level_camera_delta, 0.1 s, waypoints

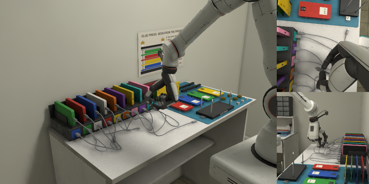R 45 471 1118, -72 69 -5, 67 71 21, 0, tips 24 52 154, 26 80 156, 9 64 89, -15 61 79, -31 59 72. Base. Camera 572, -1 34 94, 100 2 0

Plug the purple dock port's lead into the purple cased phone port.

R462487492486486528500t501506497i501493497m500499500r500501500l501499501 B500500500
